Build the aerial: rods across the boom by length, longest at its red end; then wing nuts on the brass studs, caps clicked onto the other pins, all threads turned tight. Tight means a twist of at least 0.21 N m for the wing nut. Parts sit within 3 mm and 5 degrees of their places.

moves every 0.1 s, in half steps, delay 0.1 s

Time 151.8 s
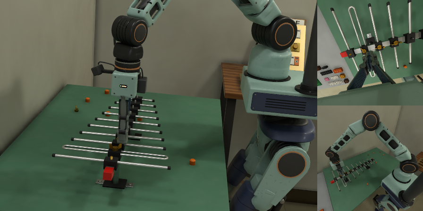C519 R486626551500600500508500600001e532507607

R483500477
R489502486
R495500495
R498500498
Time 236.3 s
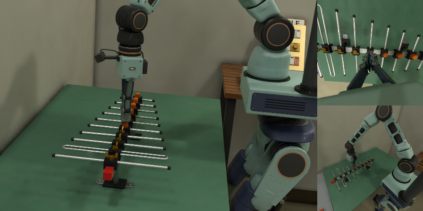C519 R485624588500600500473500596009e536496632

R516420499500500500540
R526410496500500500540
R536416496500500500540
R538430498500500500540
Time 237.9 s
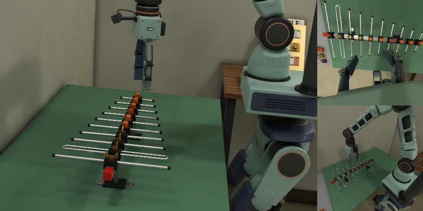C519 R495598587500600500473500596090e555484635

done
